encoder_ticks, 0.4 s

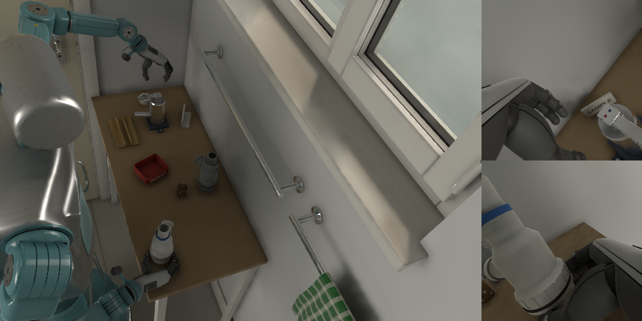R joints -20 19 -27 104 21 5 62, 337 -59 780, 35 88 -31, 93 -37 0, 51, tips 15 12 124, 21 78 125, 4 79 125. L joints 81 93 -91 84 108 -38 -26, 441 585 939, 2 1 -100, -99 13 -2, 53, tips 15 -13 125, 21 -81 126, 4 -81 126. Torso joints 314. Base. Camera 184 -605 1949, 34 56 -76, 93 -31 19
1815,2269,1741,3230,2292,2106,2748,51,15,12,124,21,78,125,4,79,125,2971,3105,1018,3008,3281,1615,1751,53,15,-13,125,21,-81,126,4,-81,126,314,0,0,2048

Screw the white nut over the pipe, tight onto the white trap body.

1816,2269,1741,3229,2292,2107,2748,37,17,53,112,20,52,119,4,65,122,2886,3063,941,2848,3493,1723,1599,54,15,-12,125,21,-81,126,3,-81,126,314,0,0,2048
